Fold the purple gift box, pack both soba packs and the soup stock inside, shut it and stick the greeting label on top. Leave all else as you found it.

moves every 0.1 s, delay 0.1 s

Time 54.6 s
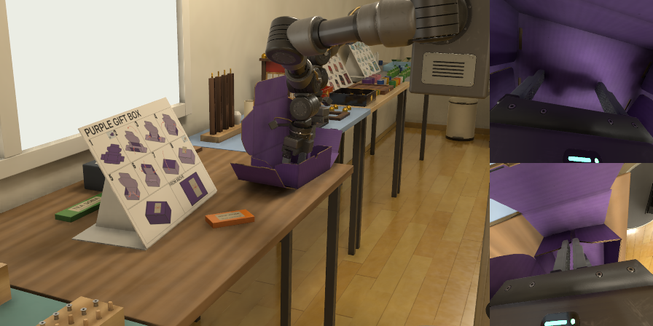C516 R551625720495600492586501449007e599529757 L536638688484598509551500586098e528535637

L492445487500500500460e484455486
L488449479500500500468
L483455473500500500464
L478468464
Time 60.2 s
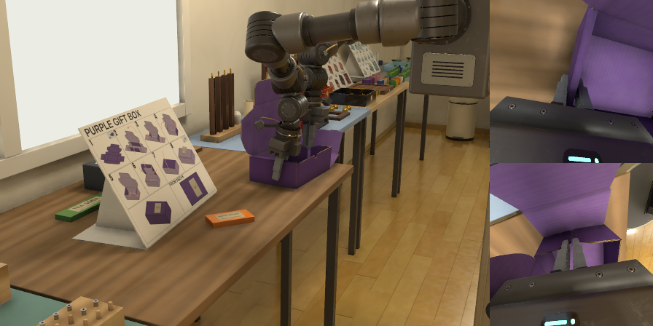C516 R551625720495600492586500449007e599529757 L524635667482598511551499586013e514531615

L500501502499500500496
hold
hold
L500500502500500500500
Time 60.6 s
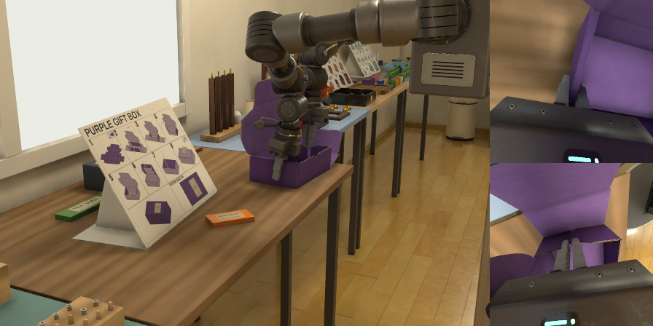C516 R551625720495600492586500449007e599529757 L524635667482598510551500586009e514531616

hold
hold
L500502503
L500504503
L500506503
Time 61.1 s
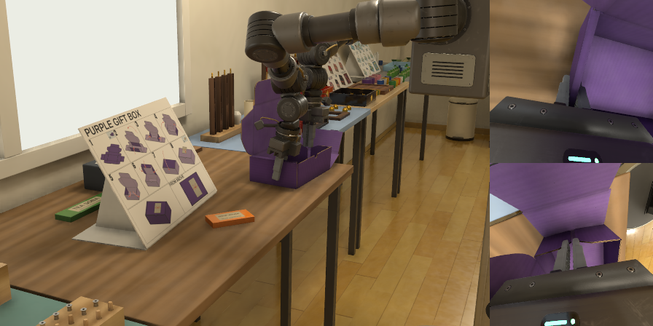C516 R551625720495600492586500449007e599529757 L524635666482598510551501586009e515531616

L501507503
R501507501 L501509502
L501510502
L501511502
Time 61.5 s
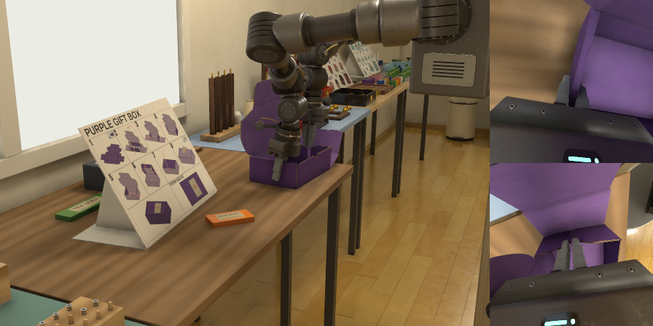C516 R551625720495600493586501449007e599529757 L524636667481598510551501586009e515531616

L501512502
L501513502
hold
L501511502
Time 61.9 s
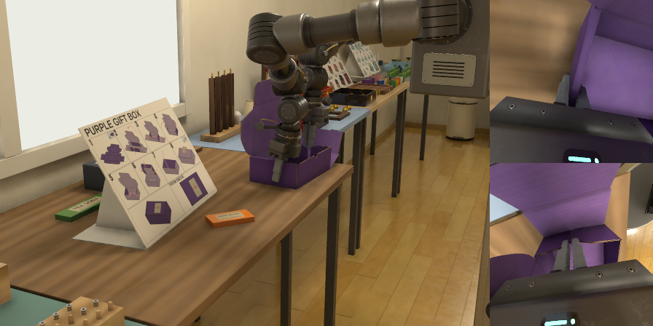C516 R551625720494600493586501449007e599530757 L524637667481598510551501586009e515532616

hold
hold
hold
R503487503500498498500 L501506502
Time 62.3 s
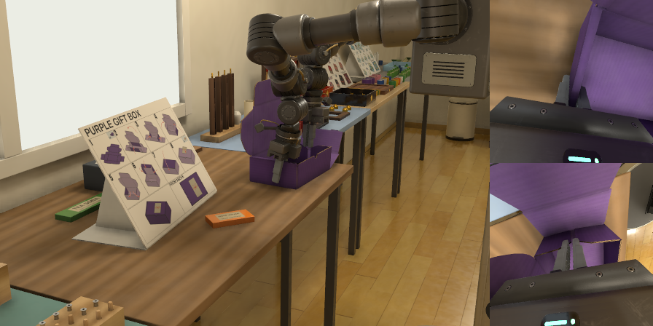C516 R551625720494600493586501449007e599530757 L524637667481598510551501586009e515532616

R505470506500496498506 L501503502
R504467508501490499500 L501502502
R505478508502484499510
R507489507502480499500 L500502501
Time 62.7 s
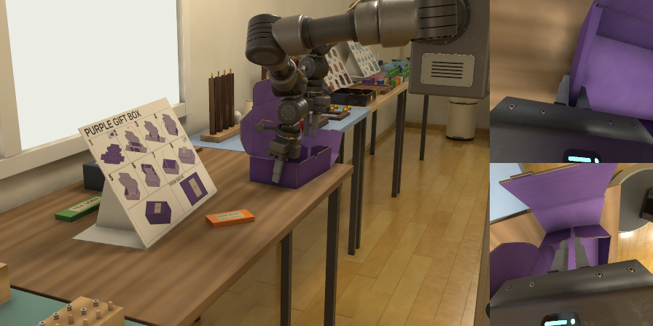C516 R553616722496600493590500456018e600524760 L524637667481598510551500586009e515532616

R507491509502479499504e502484502
R508491510502479500500
R508491511502478500504
R509492511502478500500
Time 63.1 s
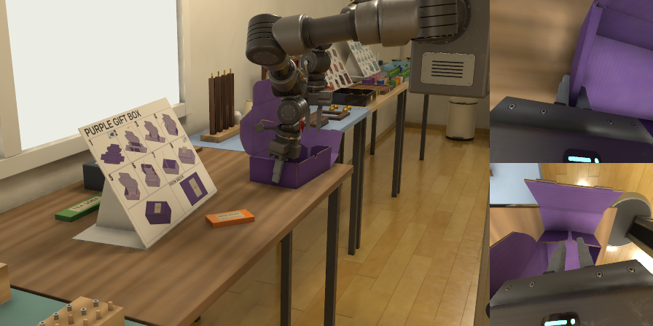C516 R556612725498600495598501483026e601518761 L524637667482598511551500586009e515532616

R509493511503479499505
R508494511503479499500
R508494511503479499500
R509496512503479500500
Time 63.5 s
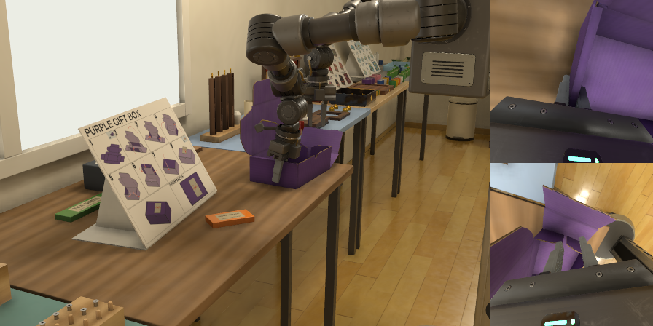C516 R559610730500600499599500511031e603514762 L524637667482598511551500586009e515532616

R509497513504480500493
R509498514505480501500
R509499514505479501487
R510501514506479501500e507493505
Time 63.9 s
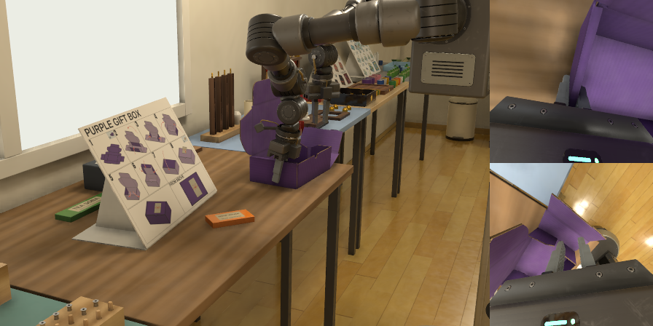C516 R563608735499600504593500538019e605511764 L524637667482598511551500586009e515532616

R510502514506480501494e506492504
R510503514506480501500
R509502514506480501496
R508502514506479501500
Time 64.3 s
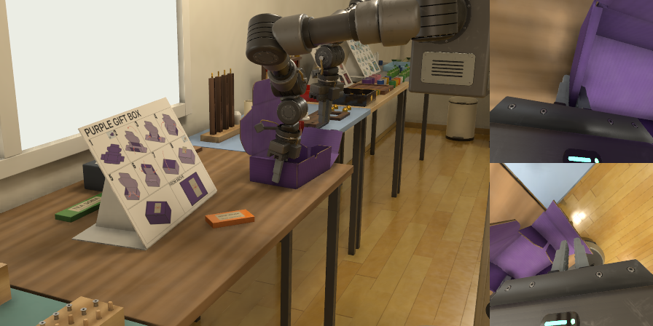C516 R566609740495599511579497561007e608508766 L524637667482598511551500586009e515532616

R508503513506480502494
R507504512506480502500
R507508509505480501500
R505521507504485501500
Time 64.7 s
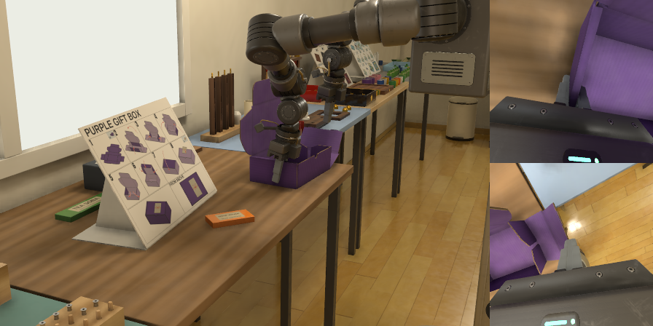C516 R569610745489598517560493580000e612508769 L524637667482598511551500586009e515532616

R502534501502491501500
R491528486497497503500
R481511470492499505500e491512495
R477495464488500508500e498502499
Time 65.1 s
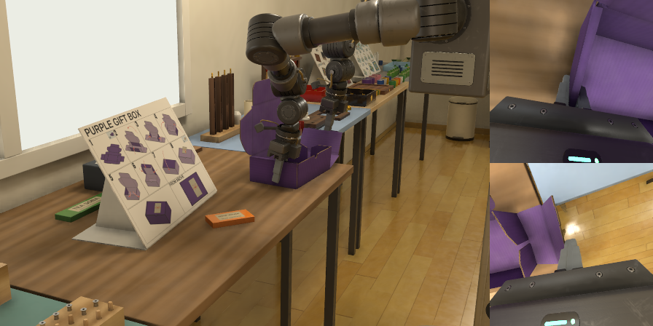C516 R568619743485598515551495586000e612515769 L524637667481598511551500586009e515532616

R480491467486500509510
R484491475484500510509
R486493478483500510528
R488498481483500510500
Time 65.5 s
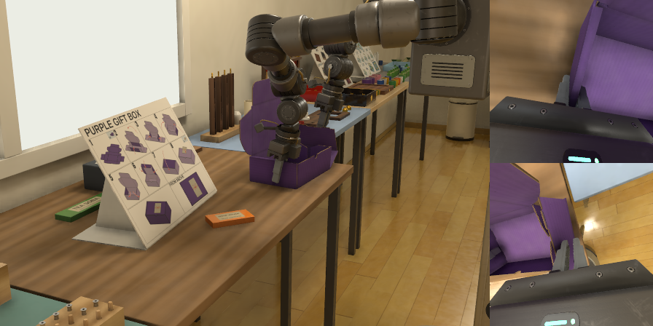C516 R561616731474597497550516585010e614516771 L524637667482598511551500586009e515533616

R489503482484500510540
R490508484485500510535
R490512485486500509540
R489512482488500507526
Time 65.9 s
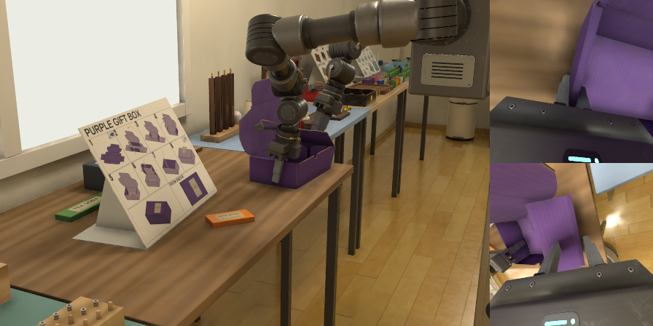C516 R557617724463590478547539579051e623523776 L524637667481598511551500586009e515533616

R487510479492500505500
R485507476498500502500
R486507478503500498495e470501484
R490509483509500494500
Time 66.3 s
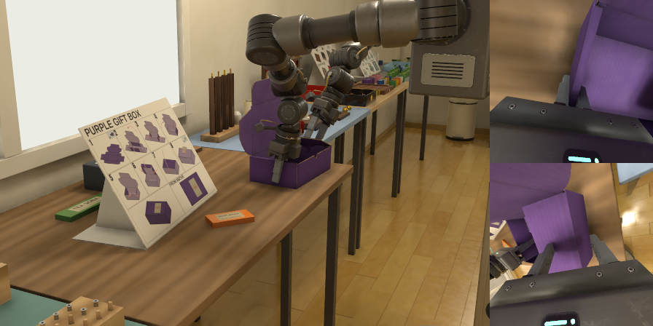C516 R553621716458586470545548576069e623531775 L524637667481598510551500586009e515533616

R493512489514500491500
R497515495517500489500
R498515499518500489503
R500515502517500489500
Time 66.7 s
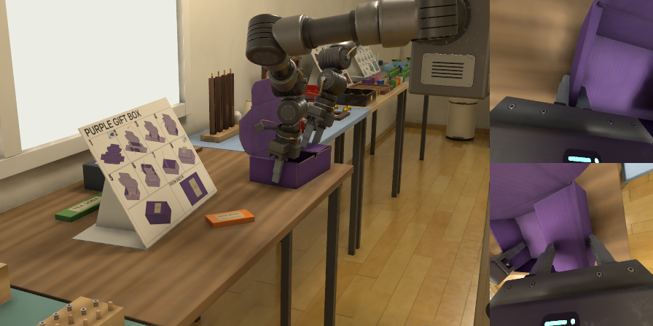C516 R551625712468594486549529582065e608528766 L524637667481598511551500586009e515532616

R501514504517500490496
R503514506515500491500
R503514506513500492483
R504516507510500494500
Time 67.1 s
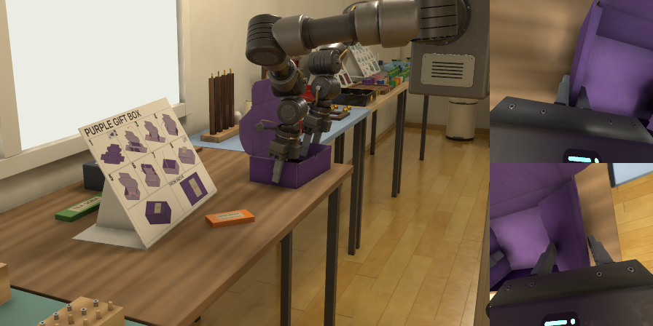C516 R551630713479598505551506586054e595527753 L524637667482598511551500586009e515532616

R503516506507500496489
R503515506
R502511504501500499492
R502506504499500500500
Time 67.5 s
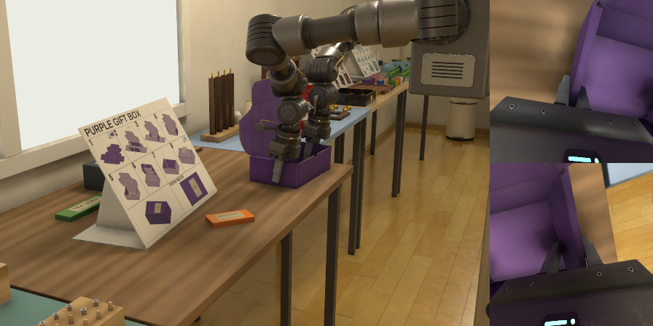C516 R552636716484598513551497586035e590530747 L524637667482598511551500586009e515533616

R502503502497500501490
R502500503
R502499503499500501490
R502498504501500500490
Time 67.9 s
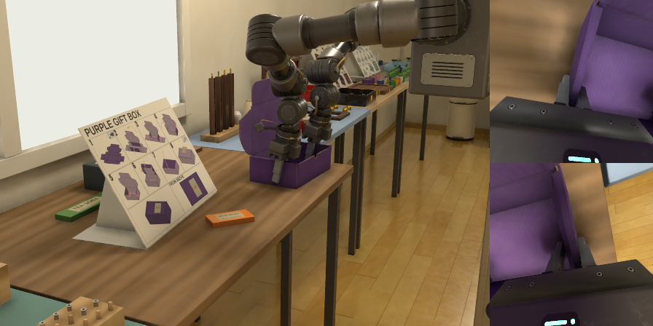C516 R553636716482598510551501586025e593531750 L524637667482598511551500586009e515533616

R503498505
hold
hold
R501500503501500499495
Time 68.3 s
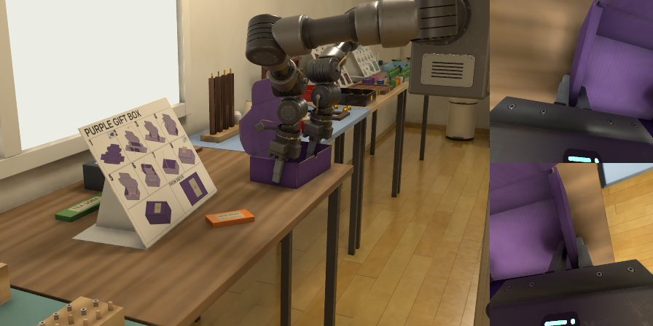C516 R553636717481598509551501586020e594531752 L524637667482598511551500586009e515533616

R501500503501500499490
hold
R500500500501500500493
hold
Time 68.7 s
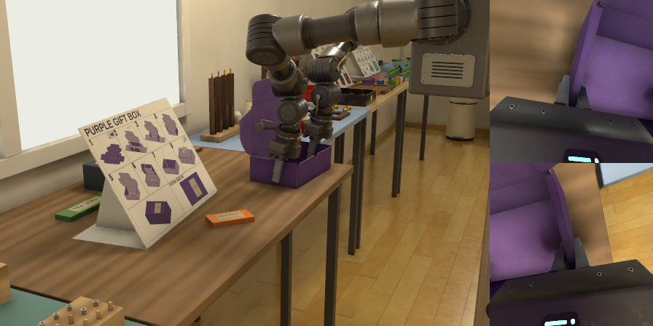C516 R554636718482598510551500586010e594531751 L524637667482598511551500586009e515533616

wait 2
R499501499
R499503499
R499505499e498501497
R499507499
